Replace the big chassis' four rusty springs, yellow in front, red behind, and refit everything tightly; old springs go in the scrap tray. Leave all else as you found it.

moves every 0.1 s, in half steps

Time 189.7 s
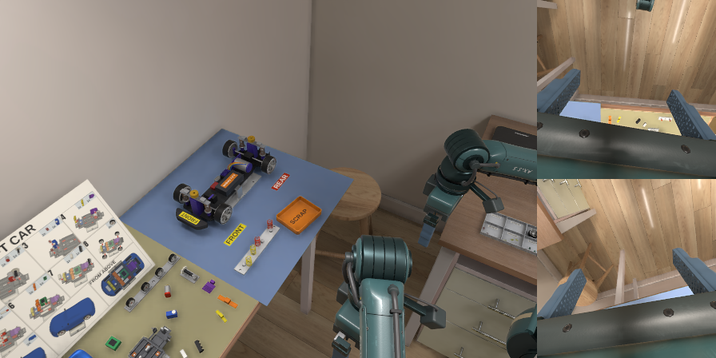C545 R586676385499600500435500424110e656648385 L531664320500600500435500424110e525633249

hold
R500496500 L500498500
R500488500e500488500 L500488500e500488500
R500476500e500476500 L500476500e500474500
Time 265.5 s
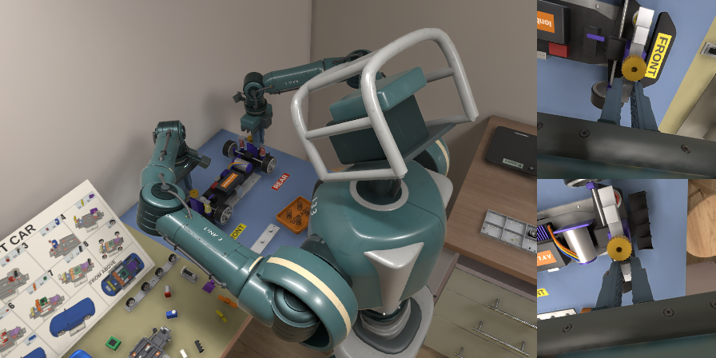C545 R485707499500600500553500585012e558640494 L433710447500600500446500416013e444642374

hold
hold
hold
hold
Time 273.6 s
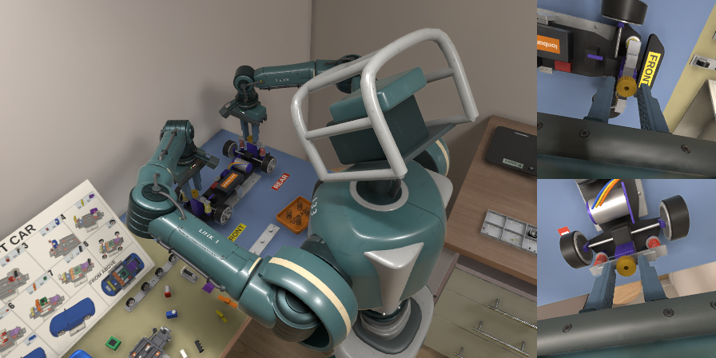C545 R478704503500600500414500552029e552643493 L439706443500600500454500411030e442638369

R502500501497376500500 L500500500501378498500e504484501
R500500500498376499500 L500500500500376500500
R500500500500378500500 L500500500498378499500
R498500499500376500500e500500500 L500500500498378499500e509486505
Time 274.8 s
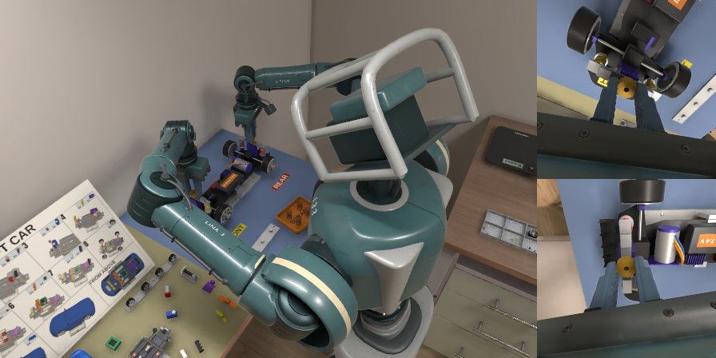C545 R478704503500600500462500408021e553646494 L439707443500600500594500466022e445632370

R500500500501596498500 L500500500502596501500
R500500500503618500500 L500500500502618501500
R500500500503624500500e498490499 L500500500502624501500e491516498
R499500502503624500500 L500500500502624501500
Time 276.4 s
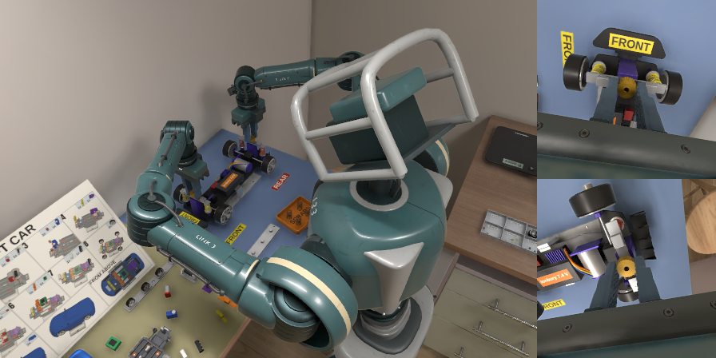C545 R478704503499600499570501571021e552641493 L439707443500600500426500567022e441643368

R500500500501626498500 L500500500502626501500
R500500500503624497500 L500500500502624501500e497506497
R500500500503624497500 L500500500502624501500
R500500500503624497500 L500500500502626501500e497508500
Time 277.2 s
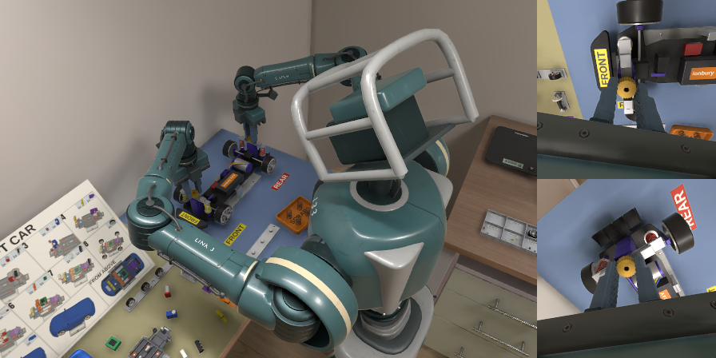C545 R478704503499600500554500416021e551636491 L439707443500600500582500557022e440645368

R500500500501616498500 L500500500500616500500
R500500500501574498500 L500500500500574500500
R499500502501530498500 L500500500500530500500
hold
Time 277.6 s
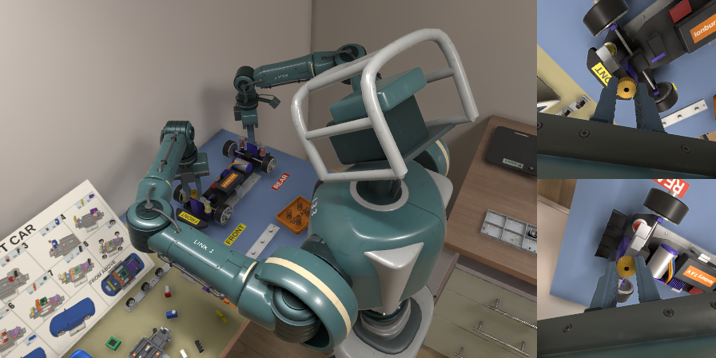C545 R478705503500600500512500401021e551634491 L439707443500600500599500516022e440647368

hold
R500498500500450500510 L500498500500450500510e501488498
R500496500500400500508 L500498500500400500508
R500498500498376499500 L500496500500376500500
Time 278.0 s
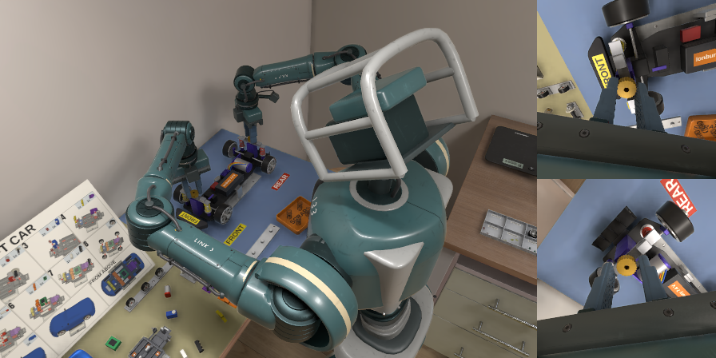C545 R478704503500600500554500416029e551635491 L439707443500600500582500557022e440646368

R500500500498374499500 L500496500501376498500e500494500
R502500501500374500500 L500498500501374498500
R502500501500376500500 L500500500498374499500e503490500
R500500500498376499500 L500502500498376499500
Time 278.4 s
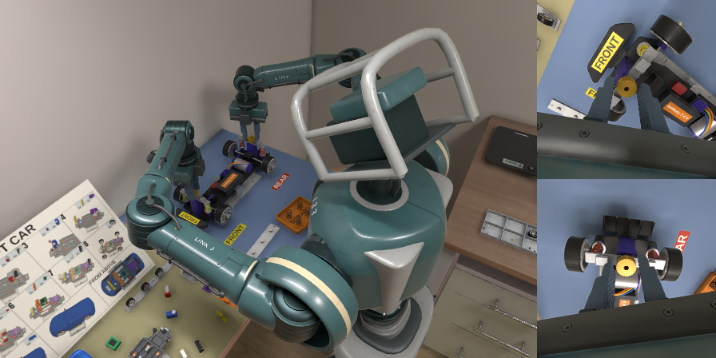C545 R478704503500600500599500490029e552638492 L439706443500600500505500600030e440644368

R500502500498376499500 L499500502500376500500e503490503
R500500500499376502500 L500502500500376500500
R500500500499376502500e503504503 L500498500500376500500e504486501
R500500500500376500500 L501498498500376500500
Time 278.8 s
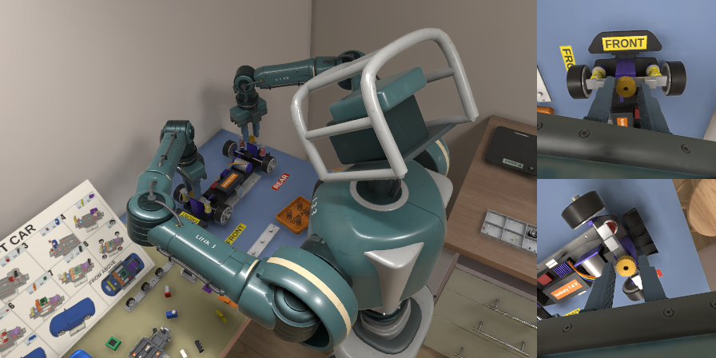C545 R478704503500600500578500563029e552640492 L439707443500600500433500575030e441642368

R500500500500376500500 L500500500501376498500
R500500500498376499500 L500502500500376497500e503490500
R500500500498376499500 L500500500500376497500
R500500500498374499500 L500498500500376500500
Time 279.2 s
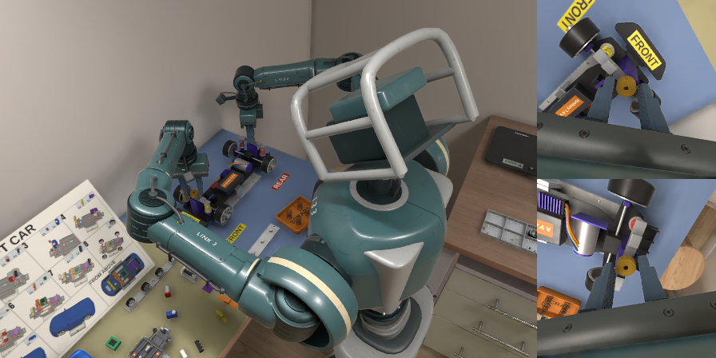C545 R478704503500600500488500599029e552641493 L439706443500600500401500484030e441640368

R500500500497376500500 L500500500500376500500e504486501
R500500500497376500500 L500500500498374499500
R500500500499376502500 L500500500498376499500
R500502500500376500500e502502501 L500500500501376498500e504486501
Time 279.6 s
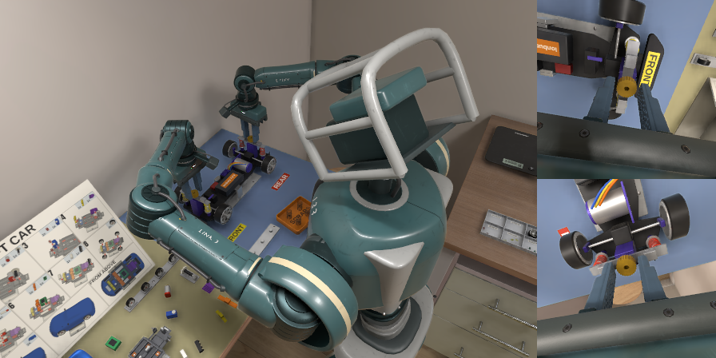C545 R478704503500600500415500553029e553644493 L439707443500600500451500413030e442638369

R500500500500376500500 L500500500500376500500
R500498500498376499500 L501500498500376500500
R500500500498376499500 L500500500500376500500e506486502
R500502500497376500500 L500500500501374498500
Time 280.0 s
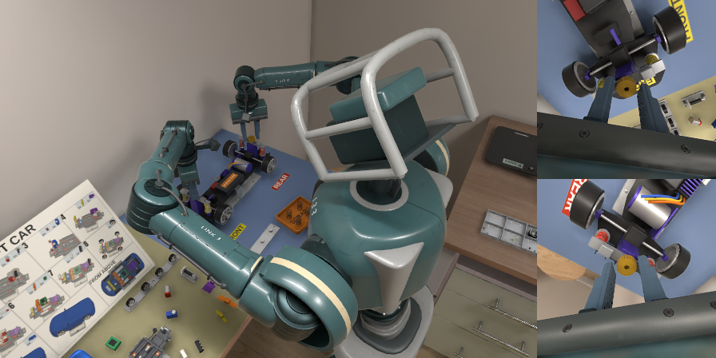C545 R478704503500600500406500467029e552644493 L439706443500600500538500407030e443635369

R500500500497376500500 L500500500500376500500e509482505
R500502500500376500500 L500502500500376500500
R498502499500384500470 L500502500500384500470e509484505
R500502500500424500500 L500502500501424498500
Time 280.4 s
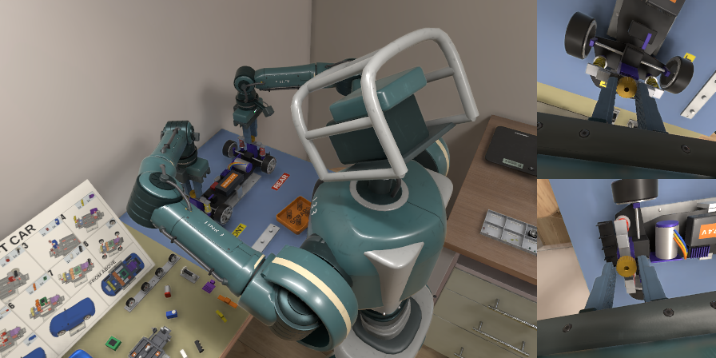C545 R478704503500600500462500408024e553646494 L439707443500600500594500466023e445632370

R500500500500470500500 L500500500500470500500
hold
R500500500500508500500 L500500500500508500500
R500500500500550500500 L500500500500550500500
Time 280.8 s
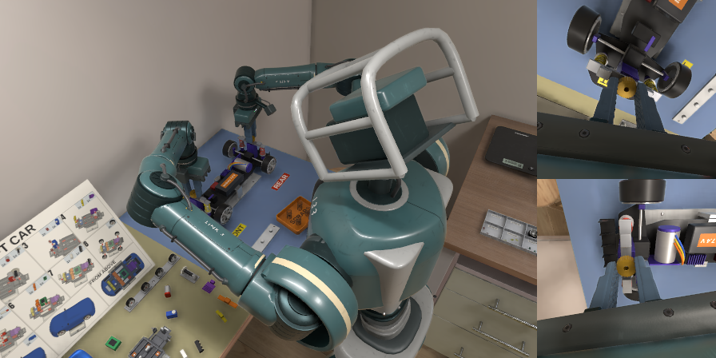C545 R478704503500600500462500408021e553646494 L439707443500600500594500467022e445631370

R500500500500596500500e498490499 L500500500500596500500e494512498
R500500500500620500500 L500500500500620500500
R500500500500624500500 L500500500500624500500e493514496
R500500500501624498500 L500500500500624500500
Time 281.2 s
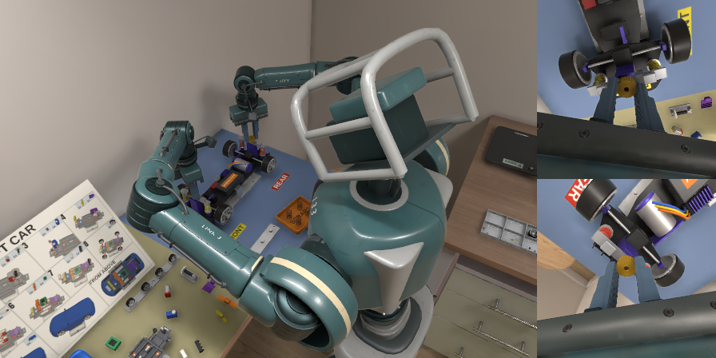C545 R478704503500600499405500468021e553645493 L439707443500600500537500407022e443634370

R500500500503624500500 L500500500502624501500
R500500500503624500500 L500500500502624501500e494512498
R500500500501624498500 L500500500502626501500
R500500500501624498500e497492497 L500500500502624501500
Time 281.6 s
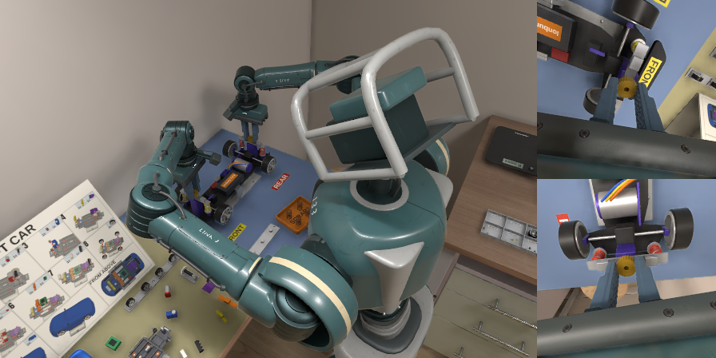C545 R478704503500600500415500553021e553644493 L439707443500600500451500413022e442638369

R500500500501624498500 L500500500500624500500e497510497
R500500500501626498500 L500500500500626500500
R500500500503624500500 L500500500502624501500
R500500500503624500500e497488497 L500500500502624501500e496510499
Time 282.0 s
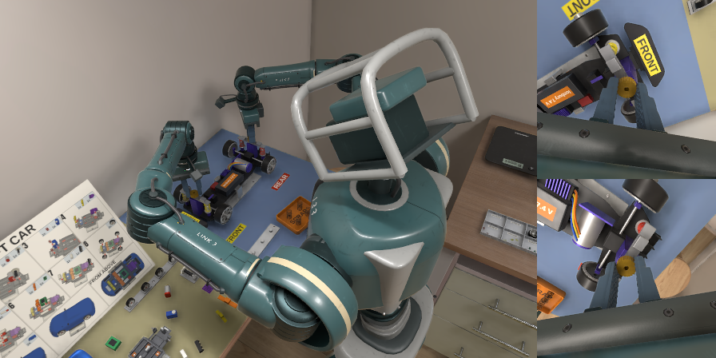C545 R478704503500600499489501599021e552643493 L439707443500600500401500484022e441641368

R500500500503624500500 L500500500500624500500
R500500500503624500500 L500500500500624500500e498508499
R500500500503624497500 L500500500502624501500
R500500500503624497500 L500500500502624501500e497508500
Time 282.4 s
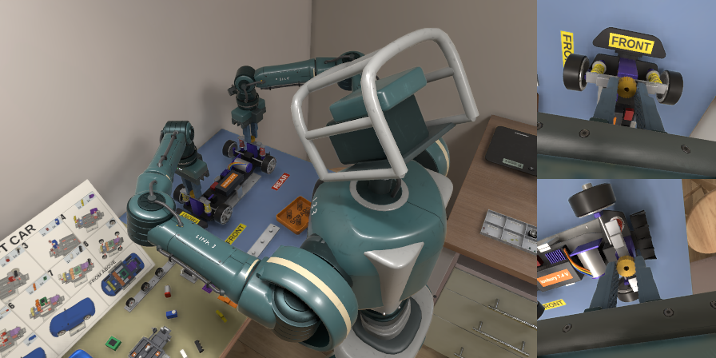C545 R478704503499600499570501571022e552641493 L439707443501600500426501567022e441643368

R500500500503624497500 L500500500502624501500
R500500500504626498500 L500500500502626501500e498504499
R500500500503624497500e494486495 L500500500502624501500
R500500500503624497500 L499500502502626501500
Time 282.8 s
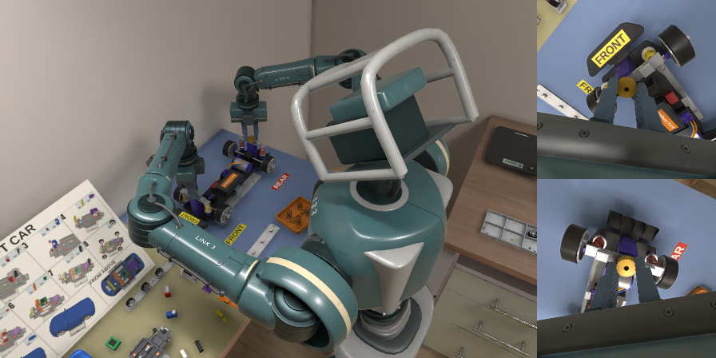C545 R478705503499600500599501489021e552639492 L439707443501600499506501600022e441644368

R500500500501624498500 L499500502502626501500
R500500500501624498500 L499500502502624501500e498504499
R500500500501626498500 L499500502502624501500
R500500500501624498500e492484493 L499500502503624500500
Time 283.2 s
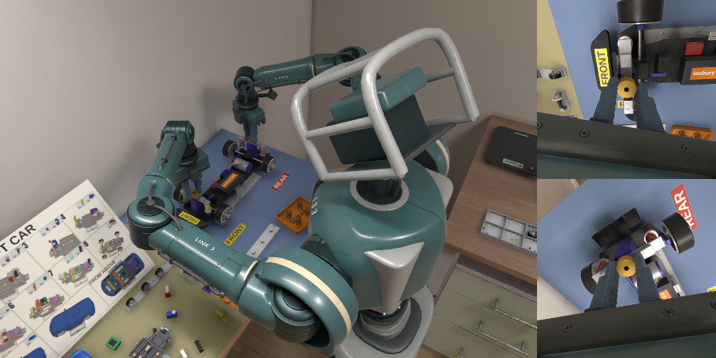C545 R478705503500600500553500415021e551637492 L439707443500600499582501557022e440646368

R500500500501616498500 L499500502503616500500
R500500500500576500500 L499500502503574500500
L499500502503528500500
hold
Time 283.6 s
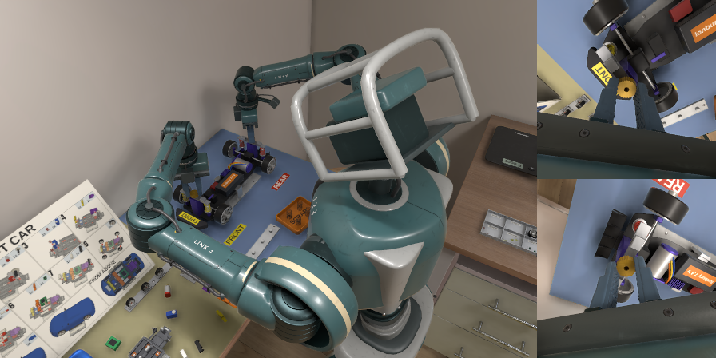C545 R478705503500600500512500401021e551635491 L439707443500600499599500516022e440647368

hold
R500498500500450500510 L499498502501450498510e501488498
R500498500500400500508 L499498502501400498508
R502498501498378499500 L500498500501376498500
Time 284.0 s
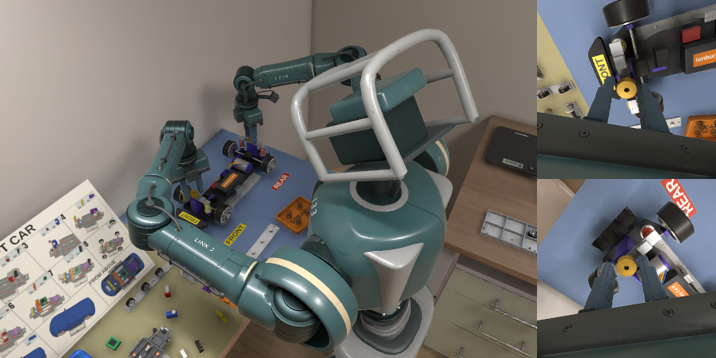C545 R478704503500600500545500411030e551636491 L439707443500600500588500548030e440646368

R500498500498378499500 L501500498500376500500
R500500500500376500500 L500500500500376500500e502490501
R500500500500374500500 L502500501500376500500
R502500501500376500500 L500498500500376500500
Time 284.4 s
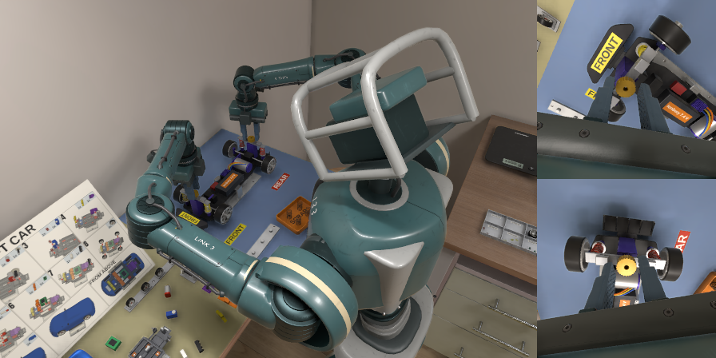C545 R478704503500600500599500490029e551638492 L439707443500600500506500600030e440644368

R500502500497376500500 L501502498500374497500e502492501
R500500500497376500500e499506502 L500500500501374498500
R500500500500376500500 L500500500500376500500
R500500500500376500500 L500500500498376499500
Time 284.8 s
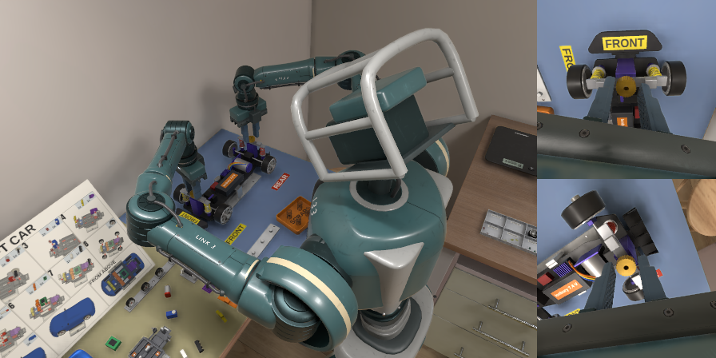C545 R478704503500600500570500571029e552640492 L439707443500600500425500567030e441642368

R500502500498376499500 L500500500498376499500e505490504
R499500502497376500500 L500500500500376500500
R500500500499376502500 L500500500500376500500e503488500
R500500500499376502500 L501500498501376498500
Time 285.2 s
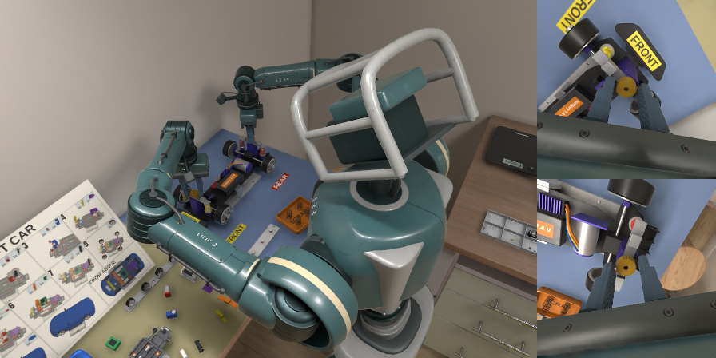C545 R478704503500600500488500599029e552642493 L439707443500600500401500483030e441641368

R500500500500376500500 L500500500501376498500e503486503
R500500500498376499500 L500500500500376500500
R500500500498374499500e500504500 L500498500500376500500
R500500500497376500500 L500500500501376498500
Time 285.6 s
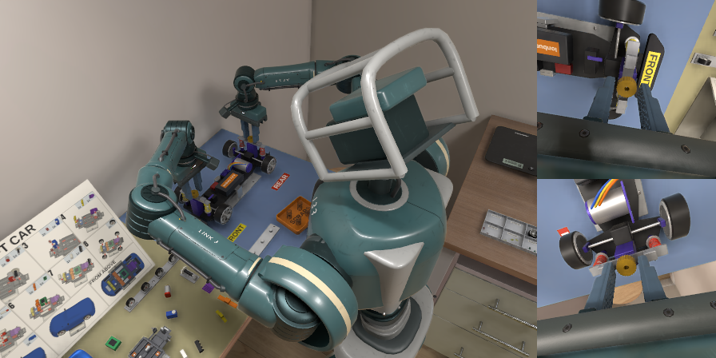C545 R478704503500600500415500553029e552644493 L439707443500600500451500413030e442638369

R500500500499376502500 L500500500501374498500e504486501
R500500500500376500500 L498500499498376499500
R500500500500374500500 L500500500498376499500e509482505
R498500499498374499500 L500502500501374498500
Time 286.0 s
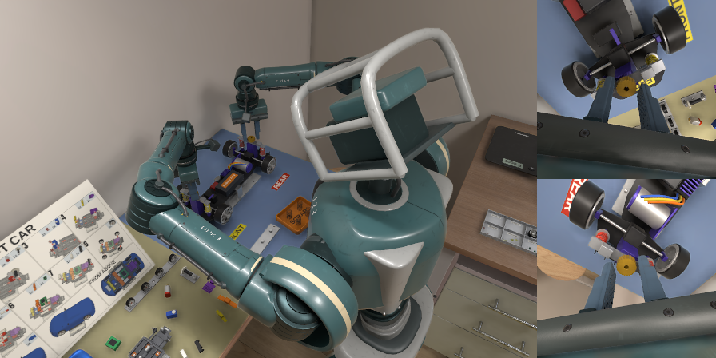C545 R478704503500600500403500477029e553645493 L439707443500600500527500404030e443635369

R500502500498376499500 L500500500500376500500
R500502500498376499500e500500500 L500500500500376500500e509484505
R500502500499384502500 L500502500500384500500
R500500500499426502500 L500502500500424500500
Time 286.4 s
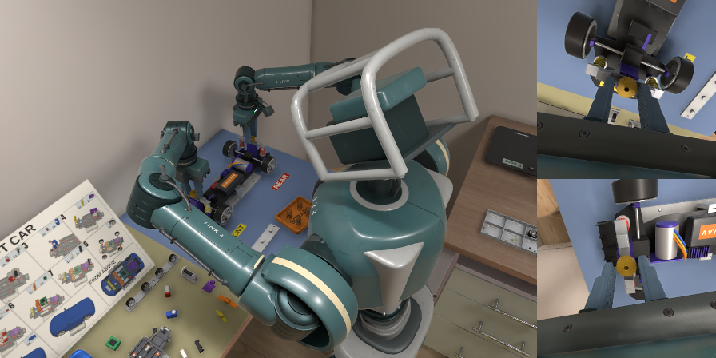C545 R478705503499600500462500407029e553646494 L439707443500600500594500467030e445632370

R500500500500472500500
L500500500500496500500
hold
R500500500500500500470 L500500500500500500470
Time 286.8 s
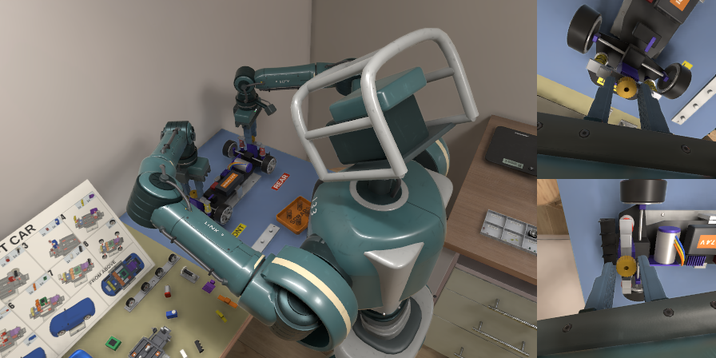C545 R478705503500600500467500406029e553646494 L439707443500600500596500472030e445632370

hold
hold
hold
R500500500500508500500 L500500500500508500500
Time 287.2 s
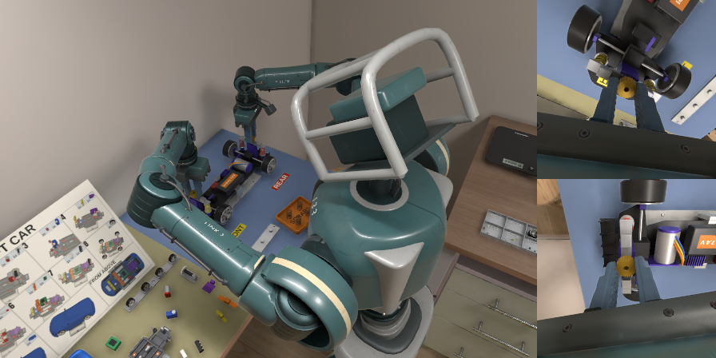C545 R478705503500600500467500406022e553646494 L439707443500600500596500471022e445632370

R500500500500550500500 L500500500500550500500e498502499
R500500500500596500500 L500500500500596500500
R500500500501618498500 L500500500500618500500
R500500500501624498500 L500500500502624501500e493514496
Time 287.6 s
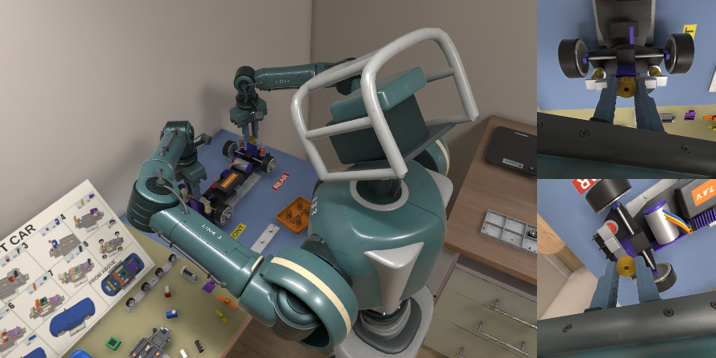C545 R478705503500600500415499447021e553646494 L439707443500600500557500418022e444634370

R500500500501624498500e497488497 L500500500502624501500
R500500500501624498500 L500500500502626501500
R500500500501624498500 L500500500502624501500
R500500500501626498500 L500500500502624501500e494512498
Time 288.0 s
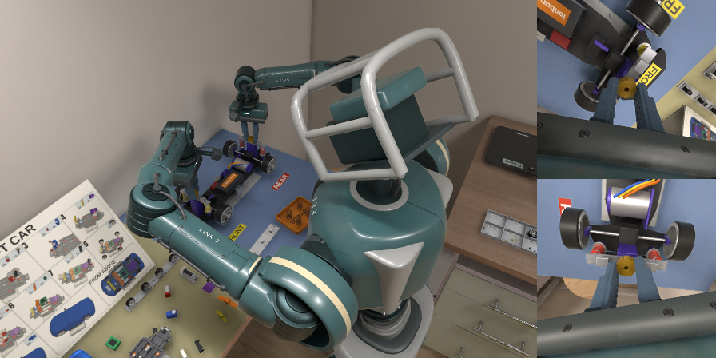C545 R478705503499600499406499533021e553644493 L439707443500600500472500404022e442637369

R500500500503626497500 L500500500502626501500
R500500500503624497500 L500500500502626501500e495508496
R500500500501624498500 L500500500500624500500
R500500500503624500500 L500500500500624500500
